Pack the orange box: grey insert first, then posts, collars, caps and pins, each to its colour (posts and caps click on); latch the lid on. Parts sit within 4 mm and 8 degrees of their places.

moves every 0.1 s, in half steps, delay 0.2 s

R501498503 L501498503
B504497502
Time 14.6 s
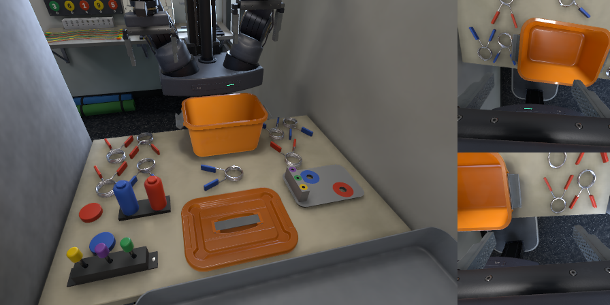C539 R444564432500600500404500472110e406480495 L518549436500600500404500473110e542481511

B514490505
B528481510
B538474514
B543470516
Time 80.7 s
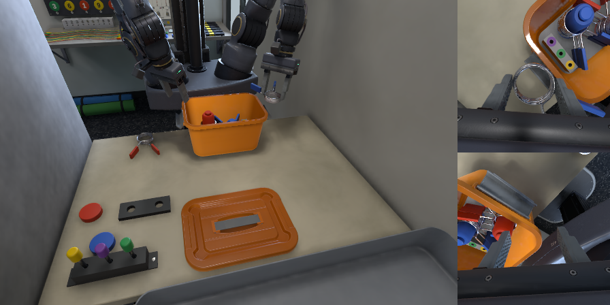C539 R450596437518595524416502554065e406479458 L531594438486597479417500555059e551482505

R403586493507494499500 L387500458
R416598493506496501500 L397512464499502502500
R427592494504496500500 L422536472499502502500
R444570496503498499500 L453546483
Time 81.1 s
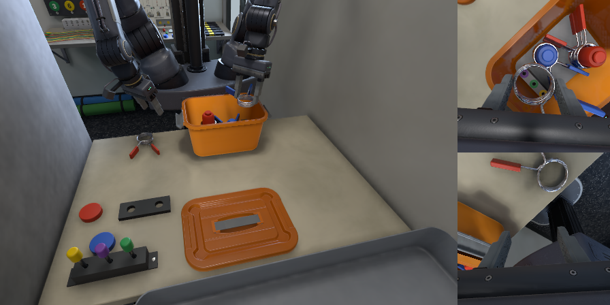C539 R429612435519593531414500551065e407484443 L508594429486597480418500557059e545483489

R462546499 L480540495
R481524502 L497524501
hold
hold
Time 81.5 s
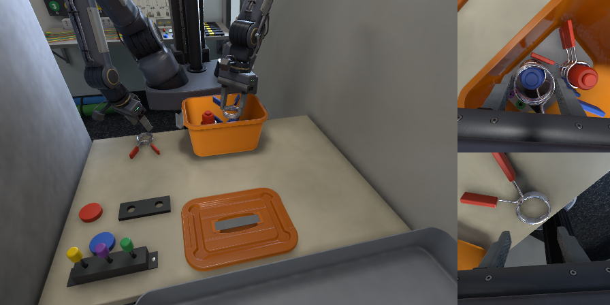C539 R421623435519593532414500551065e405492431 L502603426486597480418500558059e540485478

hold
L501498503
hold
hold
R504498502 L503498504
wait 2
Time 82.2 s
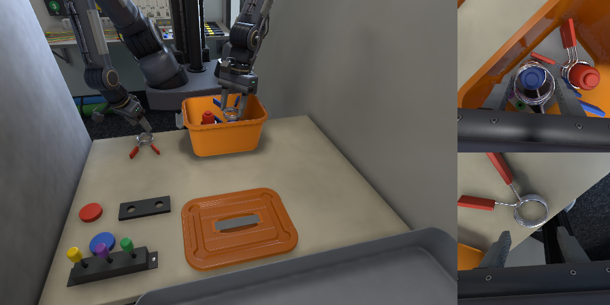C539 R420624435519593532414500551065e405492431 L502603427486597480418500558059e540485478

hold
R499510502500498500509 L500512500508500502500
R499520502 L500526500513500505500
R500526500 L500534500512500504500
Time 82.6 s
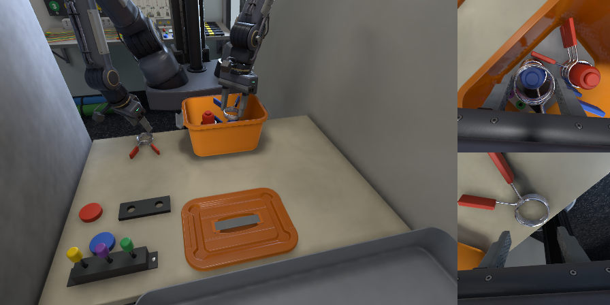C539 R421624435519593532414500550065e405493430 L502603427486597480418500558059e540486477

R499528502 L501534503
R500530504 L501538503
R501530503 L501542503
R502526501 L501534503
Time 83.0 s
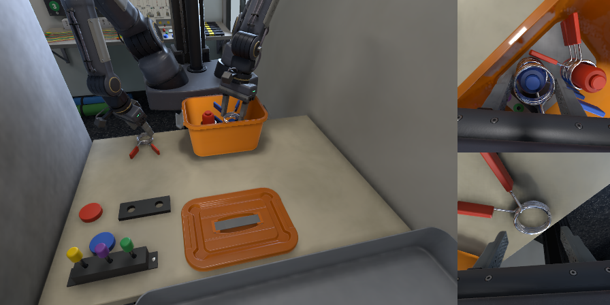C539 R421630435519593532413500550074e405498424 L502611426484598487418494557059e540490469

R501520503 L499520502
R499512502 L501508503
R499506502
hold
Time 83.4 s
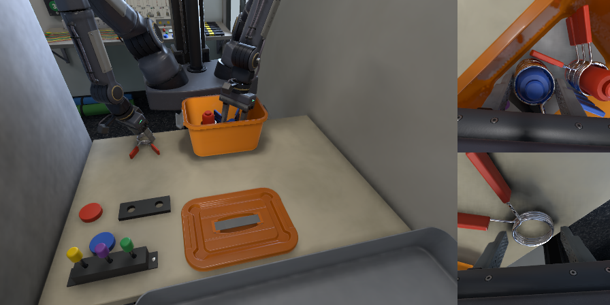C539 R421635435519593532413500550074e404503419 L502617426484598486418494557059e538493465

hold
hold
R502498501500500500479 L499498502500500500510
L499500502500500500506
hold
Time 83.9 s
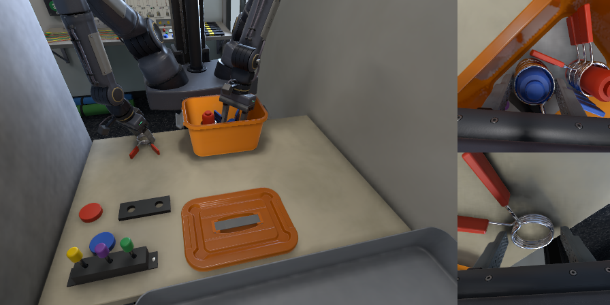C539 R421636435519593532413500550074e404503419 L502617426484598486418495557059e538493465

R499500502 L501498503
hold
hold
hold
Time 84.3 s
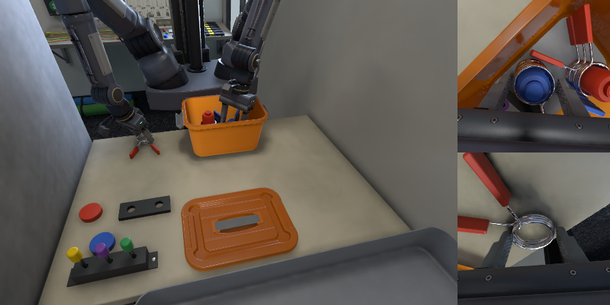C539 R421636435519593532413500550059e404503419 L502617426484598486418495557065e538493465

hold
R501490503500500500493 L501494503
R504474502500500500504 L501482503
R512448504500502500500 L501460503
R522418505 L501436503
R535398506 L511420505
